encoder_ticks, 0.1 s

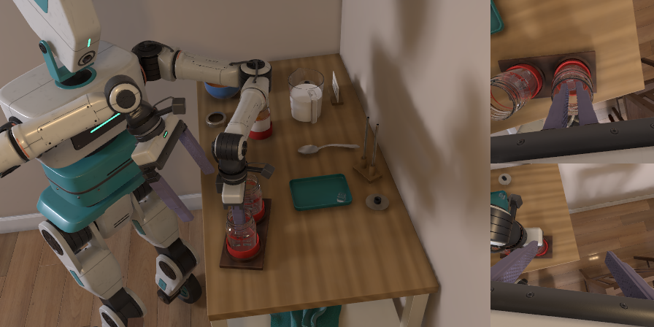R joints 127 26 -96 90 -73 80 -140, 518 -51 372, 38 18 -90, 43 -90 0, 128. L joints 86 26 -85 91 -94 93 -79, 482 95 114, 0 0 -100, 58 -81 0, 15. Torso joints 349. Base. Camera 1151 -548 1163, -52 53 -67, 76 64 -8
3492,2342,953,3075,1219,2963,459,128,3028,2343,1081,3087,984,3110,1145,15,349,0,0,2048

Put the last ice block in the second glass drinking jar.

3492,2342,953,3075,1219,2963,459,128,3034,2343,1084,3087,989,3116,1145,15,349,0,0,2048
